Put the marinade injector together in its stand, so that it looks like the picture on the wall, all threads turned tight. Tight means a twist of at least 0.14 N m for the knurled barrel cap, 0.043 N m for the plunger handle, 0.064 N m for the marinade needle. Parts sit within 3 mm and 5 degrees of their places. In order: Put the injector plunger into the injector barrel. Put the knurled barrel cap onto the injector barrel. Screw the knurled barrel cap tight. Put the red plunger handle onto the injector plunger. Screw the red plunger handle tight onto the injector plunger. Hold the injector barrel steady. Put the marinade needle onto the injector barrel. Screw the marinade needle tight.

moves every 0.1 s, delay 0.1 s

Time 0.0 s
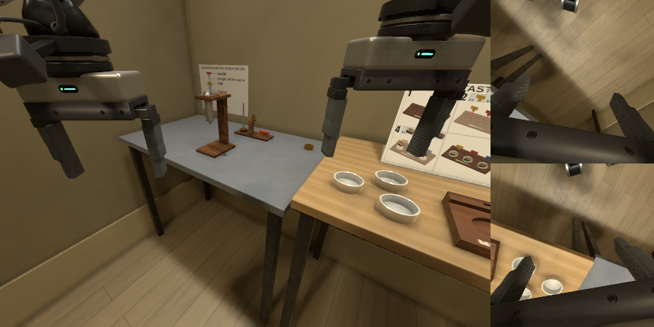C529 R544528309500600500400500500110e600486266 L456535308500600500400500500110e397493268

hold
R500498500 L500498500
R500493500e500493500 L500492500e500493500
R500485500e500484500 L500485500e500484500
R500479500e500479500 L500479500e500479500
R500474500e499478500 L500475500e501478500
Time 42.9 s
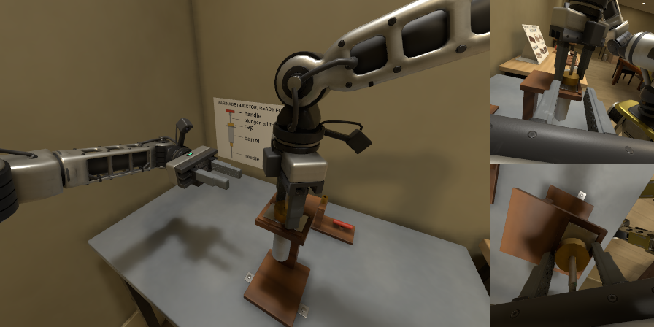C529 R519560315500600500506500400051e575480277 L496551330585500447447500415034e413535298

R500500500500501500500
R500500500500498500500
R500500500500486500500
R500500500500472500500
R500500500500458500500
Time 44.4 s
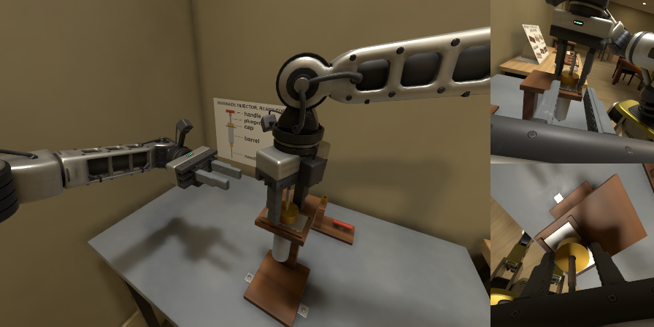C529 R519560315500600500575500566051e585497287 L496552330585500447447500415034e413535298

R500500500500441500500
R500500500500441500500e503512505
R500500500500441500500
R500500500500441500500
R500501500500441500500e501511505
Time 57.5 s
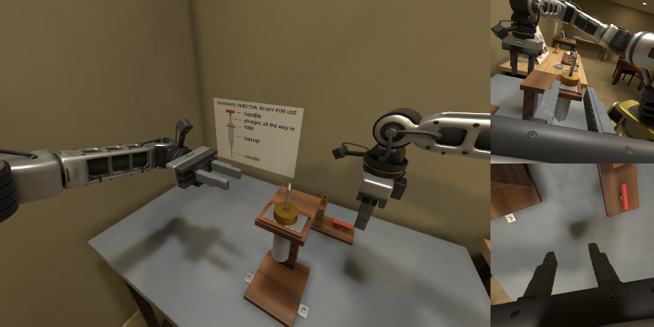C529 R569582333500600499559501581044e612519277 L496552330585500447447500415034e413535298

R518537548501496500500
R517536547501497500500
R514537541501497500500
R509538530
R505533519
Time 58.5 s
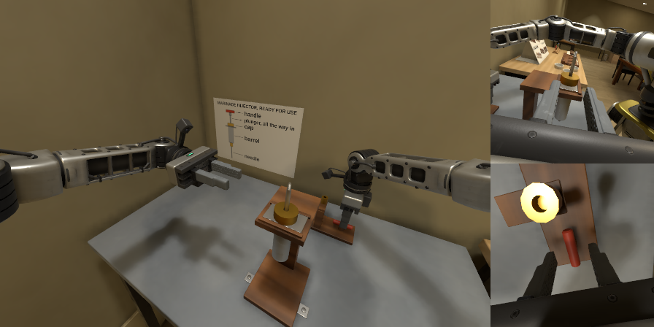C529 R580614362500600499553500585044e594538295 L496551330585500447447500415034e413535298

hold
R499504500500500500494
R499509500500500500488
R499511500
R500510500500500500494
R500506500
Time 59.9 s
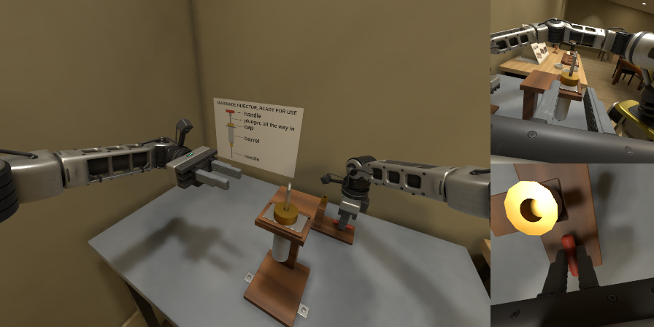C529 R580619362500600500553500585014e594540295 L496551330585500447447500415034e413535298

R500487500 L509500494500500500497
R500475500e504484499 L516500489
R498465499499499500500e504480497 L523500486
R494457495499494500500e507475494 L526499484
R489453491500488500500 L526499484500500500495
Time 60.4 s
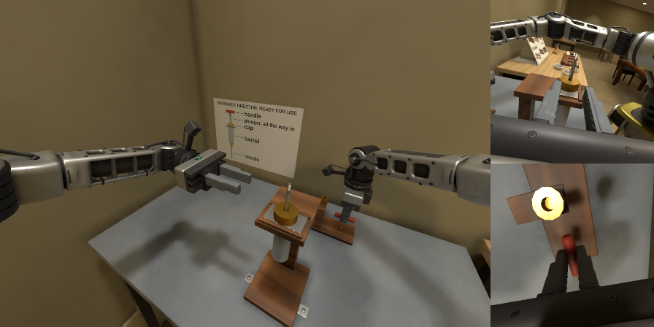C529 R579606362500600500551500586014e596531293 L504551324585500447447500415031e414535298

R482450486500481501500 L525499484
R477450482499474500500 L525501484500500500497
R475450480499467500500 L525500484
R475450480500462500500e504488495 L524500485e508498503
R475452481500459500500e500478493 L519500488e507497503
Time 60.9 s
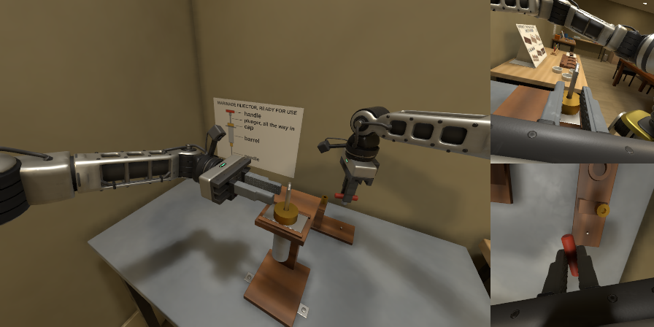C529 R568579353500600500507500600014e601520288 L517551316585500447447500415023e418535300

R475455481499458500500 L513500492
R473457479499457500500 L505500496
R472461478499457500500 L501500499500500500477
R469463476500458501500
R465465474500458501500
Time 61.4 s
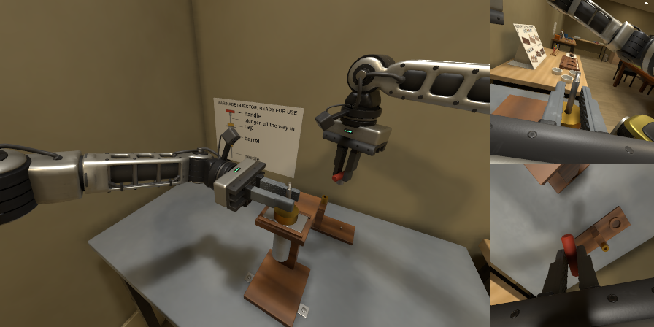C529 R556558343500600500440500580014e599511286 L522551313585500447447500415007e419534300

R462468471500459500500e488484501
R460472469500462500500e485483502
R458476467499468500500 L500500500
R457481466499474500500
R461487469500482500500
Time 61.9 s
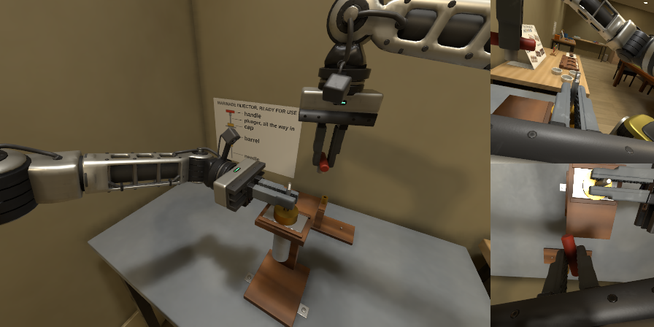C529 R535541327500600500402500520014e593503287 L522551313585500447447500415008e419534300

R467492474500489500500
R477495482
R486497489
R494499495500500501500
hold
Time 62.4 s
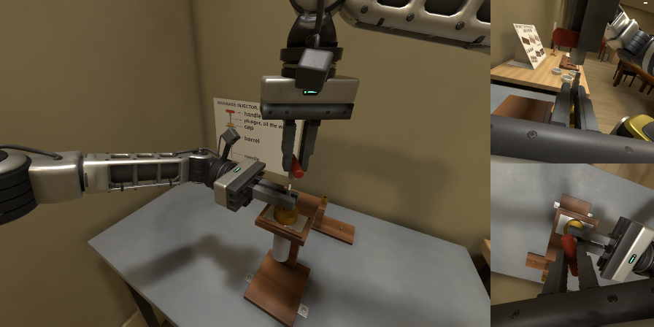C529 R520537315500600500400500501014e585499289 L522551313585500447447500415008e419535300

hold
hold
hold
R500501500
R499503500
R499505500
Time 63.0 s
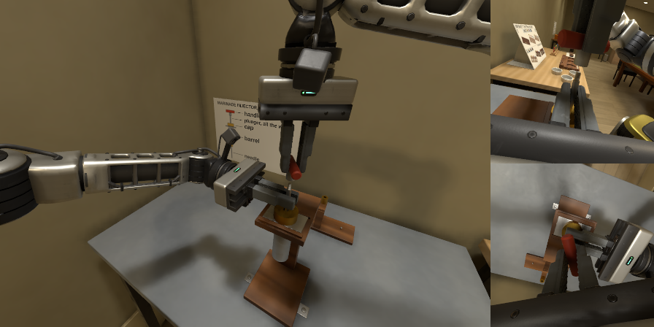C529 R519538315500600500400500501014e585499289 L522551313585500447447500415008e419535300

R500506500
R500506500e501499499
R500505500
R500503500
R500503500500502500500
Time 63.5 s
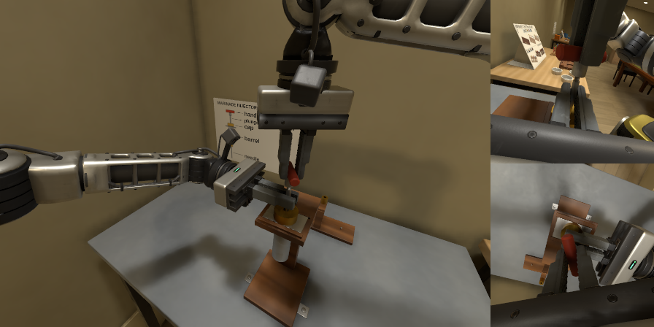C529 R519540315500600500400500501014e585499289 L522551313585500447447500415008e419535300

R500502500500511500500
R500501500500523500500
R500501500500537500500
R500501500499547500500e499489493
R500501500499550500500
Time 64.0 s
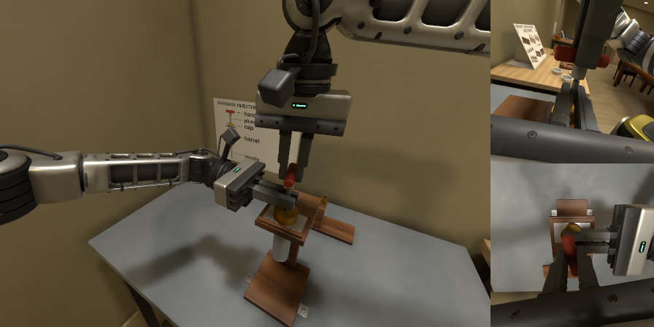C529 R519541315500600500409500542014e585498288 L522551313585500447447500415008e419535300

R500501500500551500500
R500501500500551500500e498488491
R500501500500550500500
R500501500500542500500
R500501500500531500500
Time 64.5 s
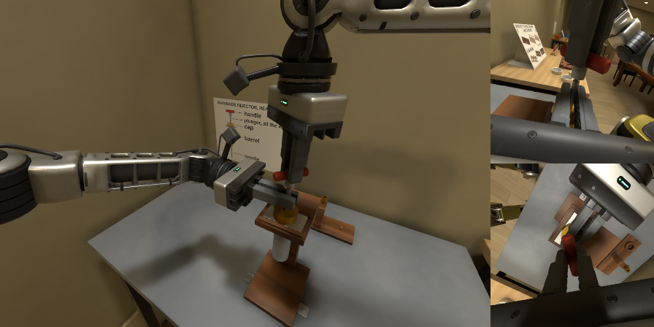C529 R519541315500600500479500598014e584491284 L522551313585500447447500415008e419534300

R500501500500517500500
R500501500500506500500
hold
hold
R500501500500499500520
hold
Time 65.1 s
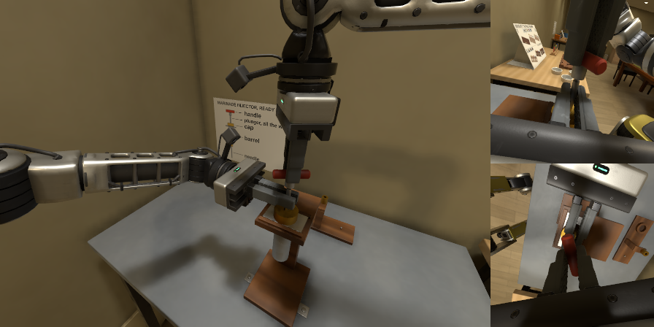C529 R519541315500600500501500600014e583489282 L522551313585501447447500415008e419534300

hold
hold
R500499498500500500526
R499499493
R502499490500499500510
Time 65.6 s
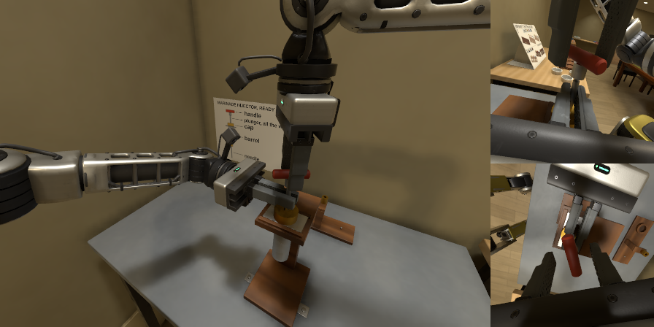C529 R519541314500600500501500600060e584489282 L522551313585500447447500415008e419534300

R508499490500497500500e511498492
R514500489500495500500e515499490
R516500486500494500500
R514500482500493500500
R507500480500492500500
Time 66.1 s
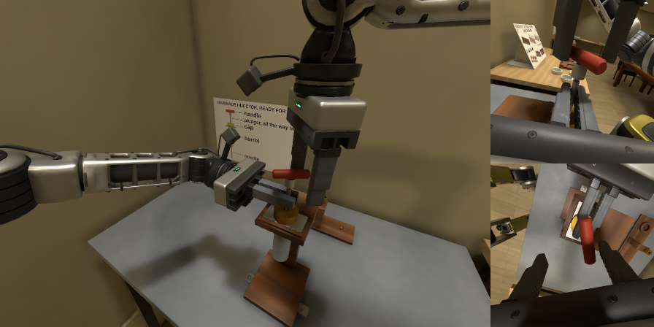C529 R525541307500600500493500600071e591489277 L522551313585500447447500415008e419534300

R499500480499492500500
R491500483499493500500
R486500489500493500500
R482500496500493500500
R482500504500492500500
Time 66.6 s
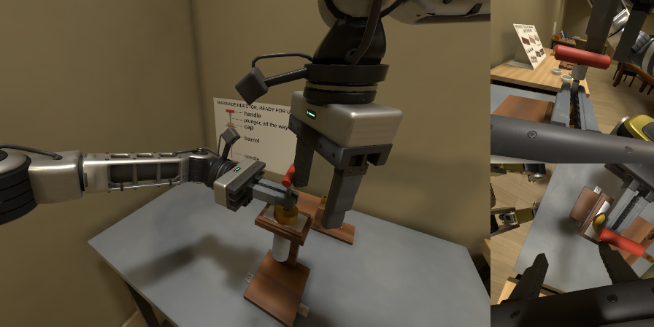C529 R522541299500600500481500598070e591489277 L522551313585500447447500415008e419534300

R485500512500492500500
R491500518500493500500e488501509
R498500521500493500500e493503507
R506501521500493500500e500506505
R513501518500493500500
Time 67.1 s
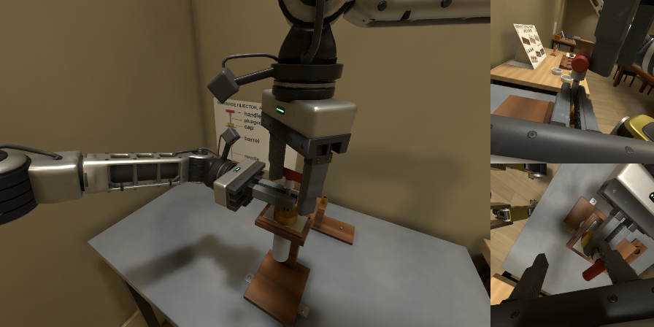C529 R517541307500600500466500594070e584490282 L522551313585500447447500415008e419534300

R519500513500493500500
R523500506500492500500
R523500498500492500500
R520500490500493500500
R514500485500493500500
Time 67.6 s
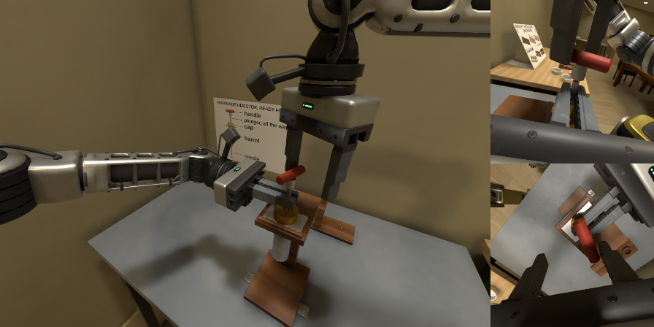C529 R527541310500600500453500588070e593494280 L522551313585500447447500415008e419534300

R507500481500492500500
R499500481500493500500
R491500483500493500500
R485500489500493500500e491493502
R482500497500492500500e486493506
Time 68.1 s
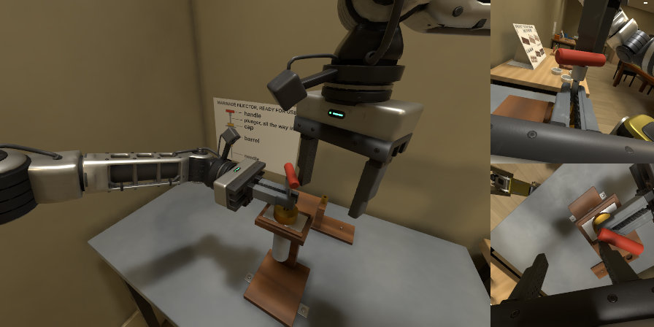C529 R528541302500600500442500582070e596494278 L522551313585500447447500415008e419534300

R482500505500492500500e484496509
R484500512500493500500
R489500518500493500500
R496501522500493500500
R505501522500493500500
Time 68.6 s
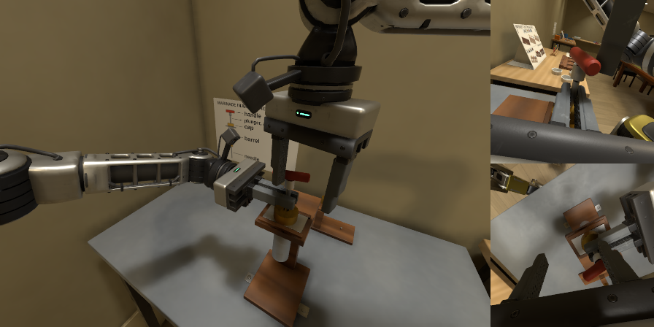C529 R520541306500600500431500573070e588493283 L522551313585500447447500415008e419535300

R513500520500492500500
R518500514500492500500
R522500507500493500500
R522500500501493500500
R520500492500493500500
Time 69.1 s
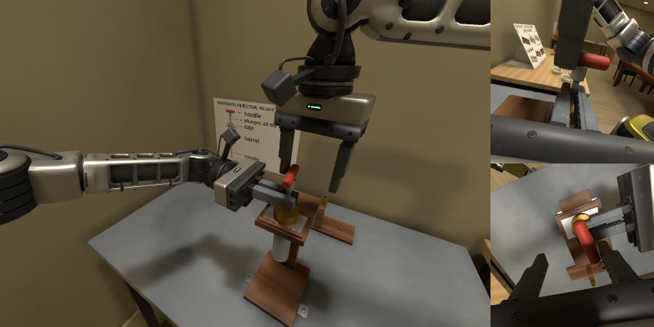C529 R527541314500600500422500562070e591497284 L522551313585500447447500415008e419534300

R514500486500493500500e515501489
R506500482500493500500
R499500481500492500500
R492500484500492500500
R485500490500493500500
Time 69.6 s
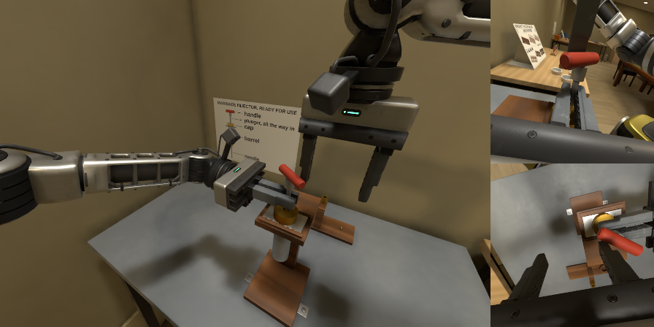C529 R532541306500600500413500549070e598498280 L522551313585500447447500415008e419534300

R480500496500493500500
R480500504499493500500
R483500512499492500500
R488500518500492500500
R495501522501493500500
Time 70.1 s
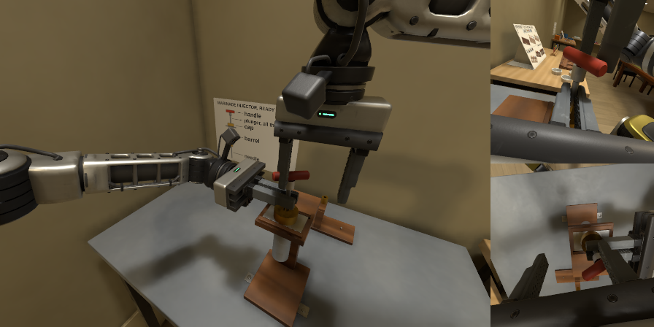C529 R523541308500600499407500537070e590498285 L522551313585500447447500415008e419535300

R503500523501493500500e496503504
R511500521500493500500e502504501
R517500516500493500500e508505499
R520501509500493500500
R521500500500492500500 L500500500
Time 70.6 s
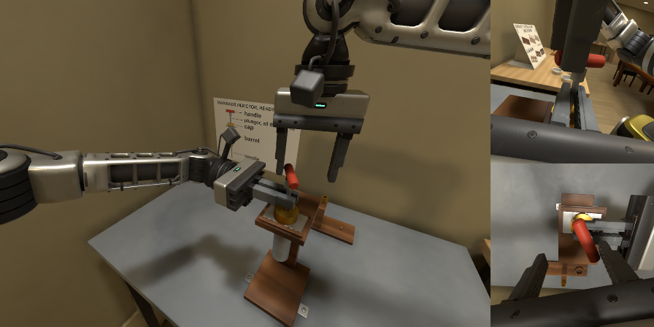C529 R527542318500600500403500524070e592501286 L522551313585500447447500415008e419534300

R519500493500492500500
R513500487500493500500
R507500483500493500500
R499500482500493500500
R491500484500493500500
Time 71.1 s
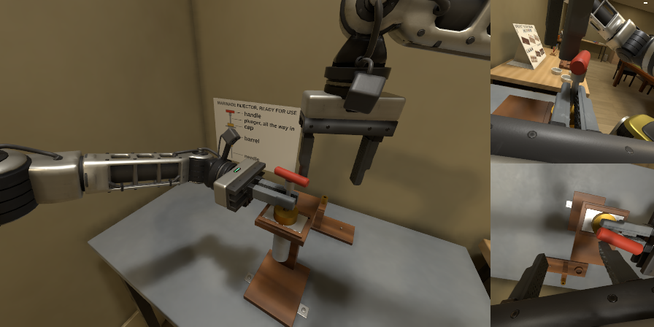C529 R534542314500600500401500511070e598503283 L522551313585500447447500415008e419535300

R484500489500492500500
R480500496500492500500
R479500503500492500500e482494509
R481500512500493500500
R486500518500493500500
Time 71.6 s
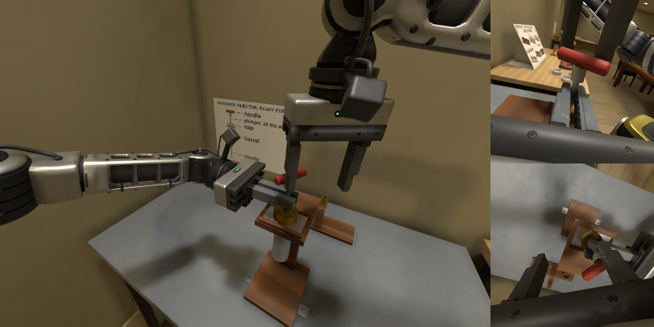C529 R526542310500600500400500497070e593501285 L522551313585500447447500415008e419535300

R493501522500493500500
R500500522500493500500
R505500518500494500500
R500500506500497500482
R489500492
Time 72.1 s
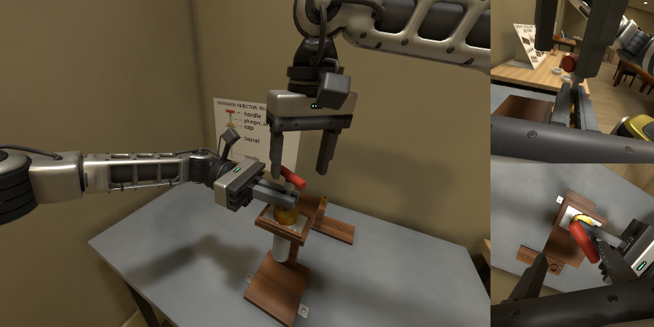C529 R524542320500600500401500484070e587502290 L522551313585500447447500415008e419535300

R485500485500500500473
R489500487
R496500492
R499500496
hold
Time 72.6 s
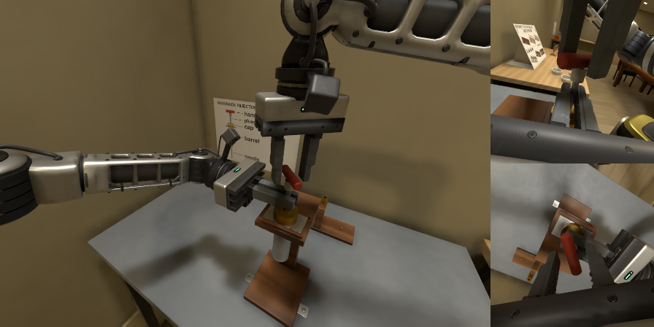C529 R519542315500600500401500484036e585501290 L522551313585500447447500415008e419535300

hold
R500500500500500500473
hold
hold
hold
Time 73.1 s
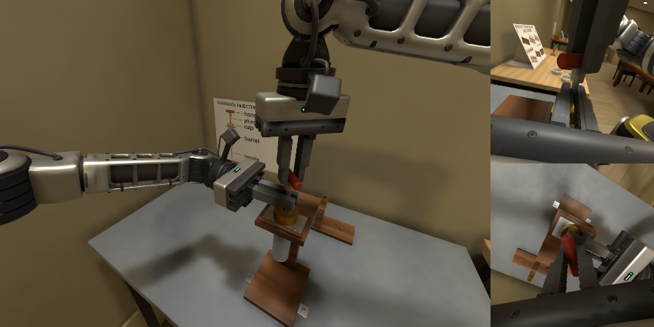C529 R519542315500600500401500484015e585501290 L522551313585500447447500415008e419535300

hold
R499500500500500500495
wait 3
R500500500
hold
hold
R499501500500512500500e500495496
R499502500500525500500
R499502500500538500500
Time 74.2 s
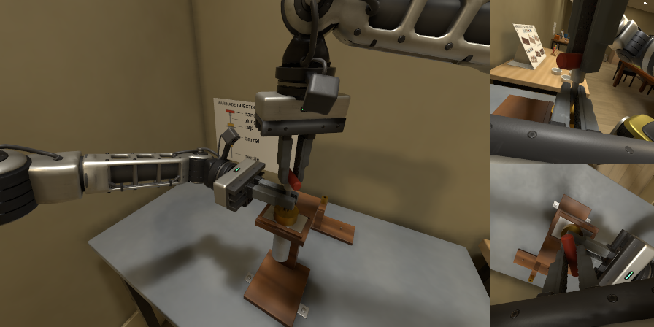C529 R519542315500600500400500490014e585500290 L522551313585500447447500415008e419535300

R500502500500548500500
R500502500500552500500e500487492
R499502500500553500500
R499502500500553500500
R499502500500553500500e497488491
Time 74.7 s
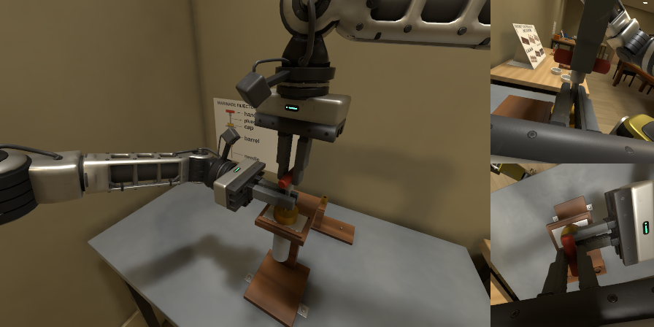C529 R519542315500600500427500568014e584495286 L522551313585500447447500415008e419535300

R499502500500553500500
R499502500500553500500
R499502500500553500500e496487491
R499502500500552500500
R499503500500543500500
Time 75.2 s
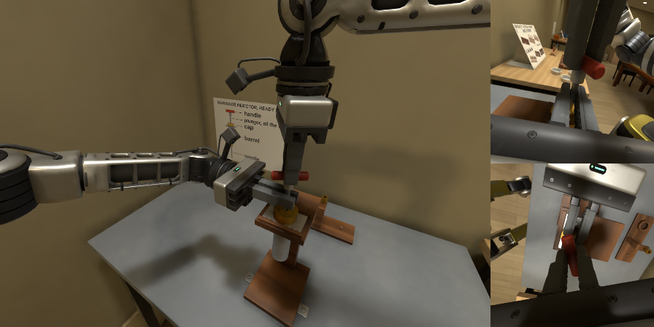C529 R518542315500600500525500597014e582487281 L522551313585500447447500415008e419534300

R499503500500532500526e496491493 L500500501500499500526
R500503500499518501500
L500500500
R500501500500501500500
hold
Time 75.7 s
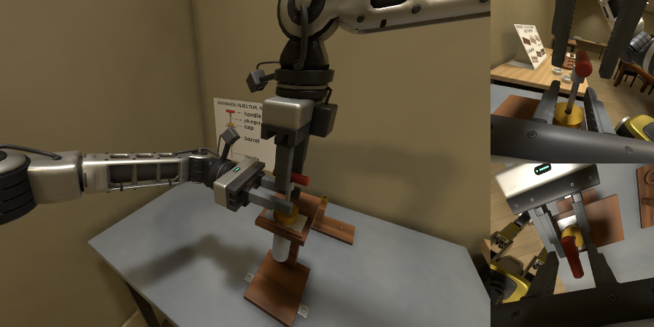C529 R518543315500600499561501580040e581484279 L522551313585500448448500415034e419534300

hold
hold
hold
R500493500 L495500503500501500503
R501486501500500501500 L489500507500501500509
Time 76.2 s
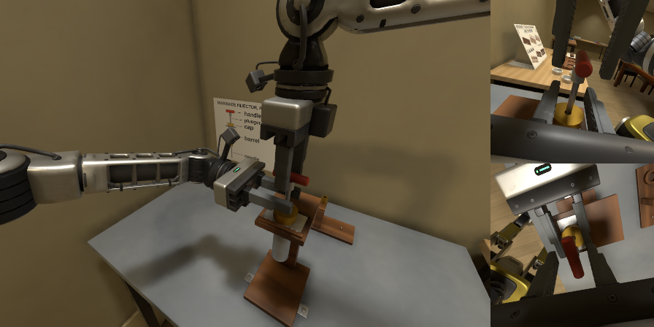C529 R518541315500600500561500580040e581484279 L521551313585500447447500415037e419534300

R503477503500498505500 L480500514
R506473507501496511503 L472502520500500500508
R512482517504495522500 L468508522
R518496527507495531500e554533492 L470516520500501500505e499507500
R523511536511498533500e557543489 L481529514500503500500e508513503
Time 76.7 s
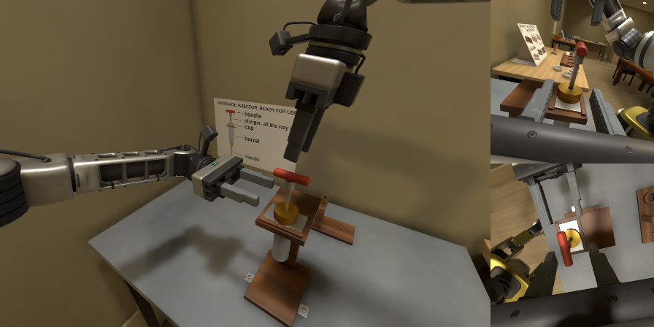C529 R522532320476597503554511583043e590487277 L509554322585500447447500415056e416536299

R523522541514503531500e551548488 L492540505500504500503e515521505
R523531543515508527500e542548487 L499545499499504500500e517525504
R522536541514511523500 L504542496500504500500
R522540536514513520500 L512532491500503500500
R522543532515515518500 L519521487500502500500
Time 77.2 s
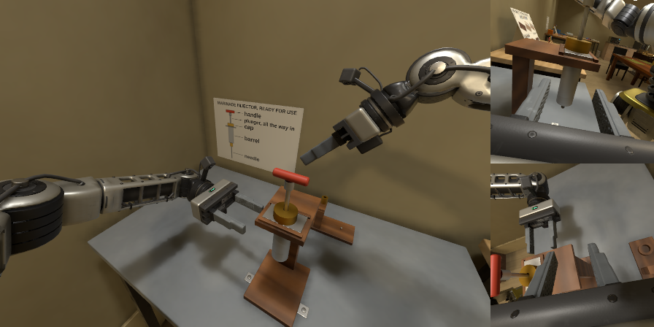C529 R536549343433566534557517580043e618516268 L507575322581500441441500419059e424548301

R522546527516517517500 L522510485
R522548523516519516500 L522503485
R523547516516520514500 L521500485
R523545510517521513500e504517495 L521500486
R525541506519523512500e501520501 L518500489
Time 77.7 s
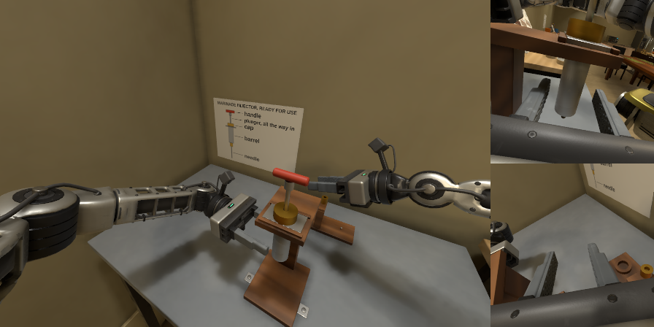C529 R547574354437530572578514562043e624532261 L519578314580500440440500420059e427550301

R532541506520527509500e497529507 L513500492e505498502
R534537509519529503500e491531516 L507500495
R534533515516532497500e484531525
R526528520511527495500e479525530 L500500500
R515522524506517495500e478520528
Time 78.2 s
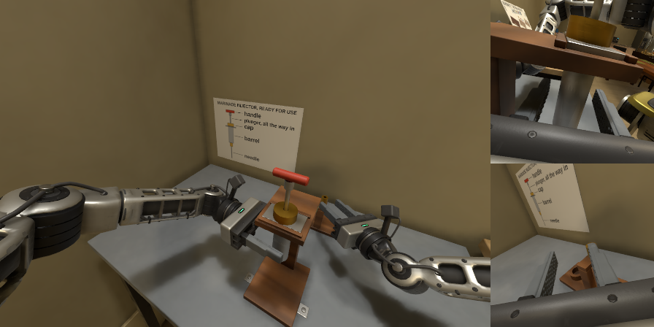C529 R564594360481502598598503519043e618547271 L522578312580500440440500420059e428550302

R506514523503509497500
R501509517
R499504510
hold
hold
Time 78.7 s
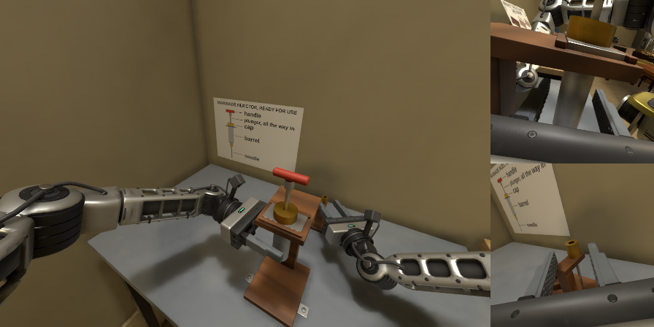C529 R565598367489500599599500511043e613551277 L523578312580500440440500420059e428550302

R499500503500500500497 L500500500500500500493
R499500508500500500496 L500500501
R499500513
R499499516
R498499514
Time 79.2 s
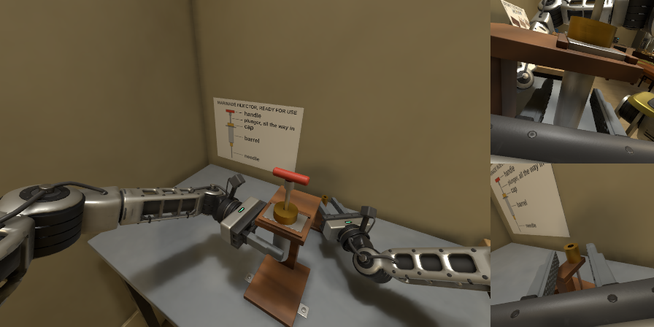C529 R565598372489500599599500511039e610551280 L522578312580500440440500420052e428550302

R499499510500500500492 L500500500500500500493
R500500505
R500500502500500500483 L500500500500500500484
hold
hold
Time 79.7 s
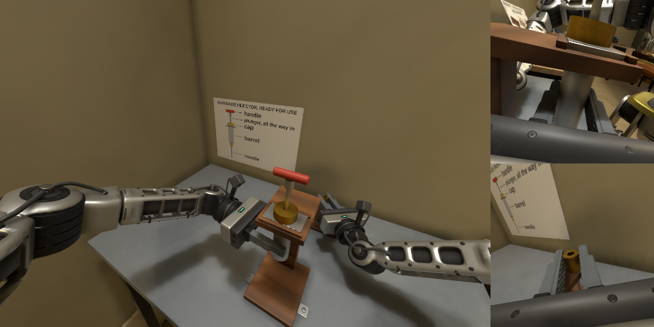C529 R565598375489500599599500511019e609552281 L522578312580500440440500420034e428550302

hold
R500500500500500500494 L500500500500500500495
hold
R500499500 L500500500500500500504
R500494500
R500487500
R501476500e507486496
R500467500e509479495
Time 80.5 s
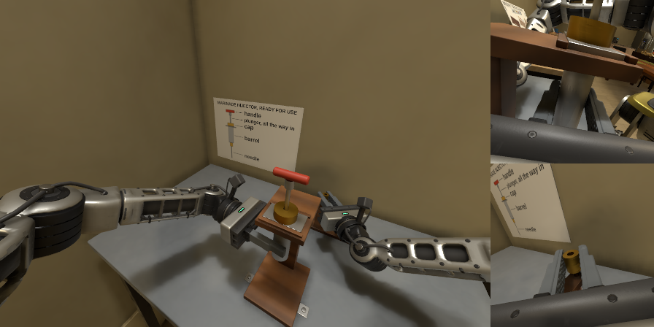C529 R565595375489500599599500511019e610550280 L522578312580500440440500420034e428550302

R500461500
R499461498500499500500
R493463489502496503500
R485470476503493505500
R480488462504492504500
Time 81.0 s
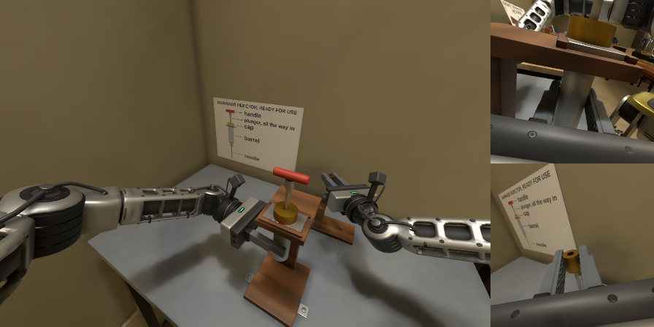C529 R563575372485498599599503515019e616541275 L522578312580500440440500420034e428550302

R478506452505492501500
R480519447505494499500e506512488
R482523447505497497500e502513494
R483524447504499496500
R483524447503500496500e499524494
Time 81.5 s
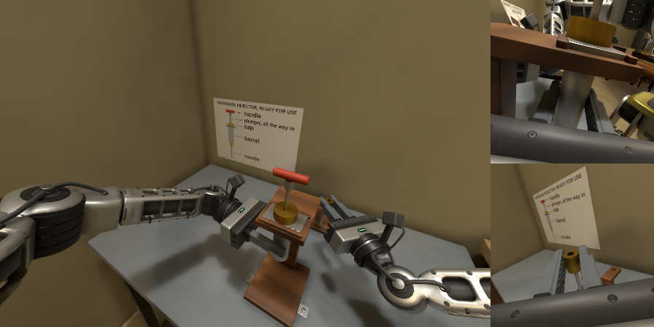C529 R551581342475491597597499525019e620546267 L522578312580500440440500420034e428550302

R482523447502502497500
R480522447501504497500
R474521451498505498500
R468520458495506500500
R461516474493506502500e466546514
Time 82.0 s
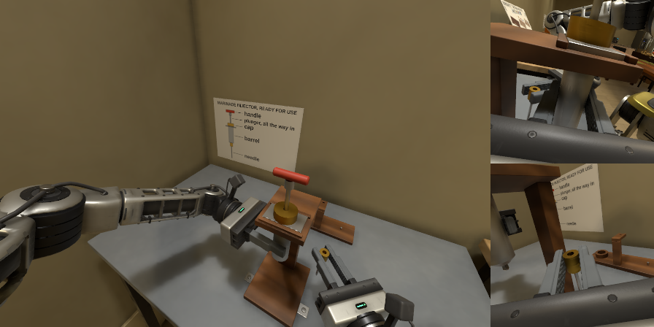C529 R538593316482493598598496517019e613565270 L522578312580500440440500420034e428550302

R458511490493504503500
R461507505495501502500
R467503513
R477500513
R485500508
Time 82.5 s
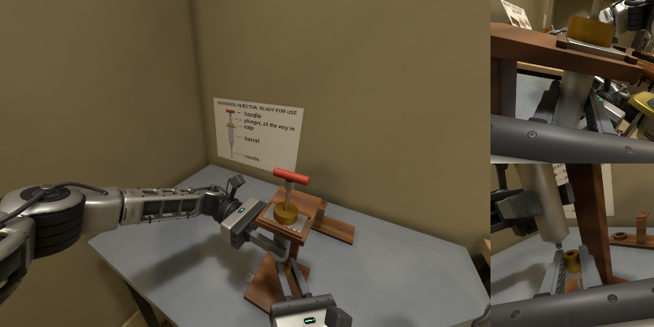C529 R521596317486500599599500514019e598577276 L523578312580500440440500420034e428550302

R493500504
hold
hold
hold
R501497500
R501495500
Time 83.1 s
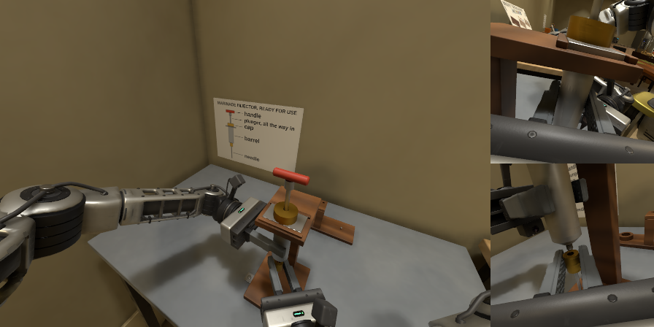C529 R518596318485500599599500515019e595578278 L522578312580500440440500420034e428550302

R501494501
R500495501
R500496500
R499496500
R499498500500494500500
